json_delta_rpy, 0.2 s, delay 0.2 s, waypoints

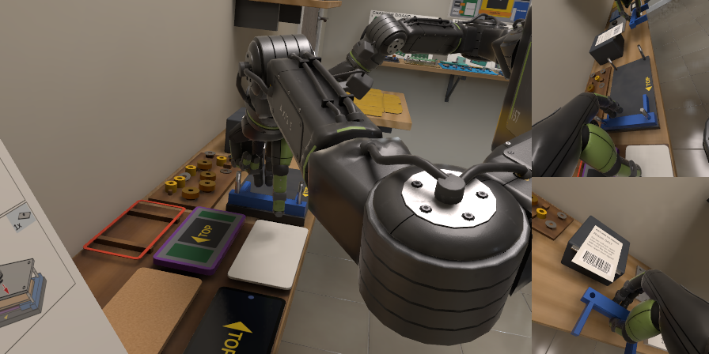R 397 -352 68, 0 0 -100, 98 -17 0, 15, tips 14 32 124, 24 62 126, 6 63 125, -10 43 56, -22 41 51. L 428 71 58, -8 -4 -100, -40 92 -1, 83, tips 15 2 125, 23 -96 126, 7 -96 125, -10 -40 66, -21 -38 60. Base. Camera 330 717 327, 15 -92 -35, -98 -20 10

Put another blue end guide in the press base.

{"right": {"position": {"x": -12.0, "y": 58.8, "z": 10.0}, "rotation": {"roll": -0.1, "pitch": 0.2, "yaw": -23.6}, "grip": 0.01, "thumb": {"thumb_x": 2.4, "thumb_y": 18.3, "thumb_z": -5.8}, "index": {"index_x": -1.5, "index_y": -9.6, "index_z": -3.2}, "middle": {"middle_x": -0.2, "middle_y": -8.2, "middle_z": -2.8}, "ring": {"ring_x": -0.2, "ring_y": 0.4, "ring_z": -0.3}, "little": {"little_x": 0.8, "little_y": -1.0, "little_z": 1.0}}, "left": {"position": {"x": -7.0, "y": 34.3, "z": 0.0}, "rotation": {"roll": 0.2, "pitch": -1.8, "yaw": 25.3}, "grip": 0.88, "thumb": {"thumb_x": 0.1, "thumb_y": 0.4, "thumb_z": 0.0}, "index": {"index_x": 0.0, "index_y": -0.4, "index_z": -0.1}, "middle": {"middle_x": 0.0, "middle_y": -0.5, "middle_z": 0.0}, "ring": {"ring_x": -0.1, "ring_y": 0.0, "ring_z": 0.0}, "little": {"little_x": 0.4, "little_y": 0.0, "little_z": 0.0}}, "base": {"forward": 0.5, "left": -0.3, "turn_left": 0.0}}
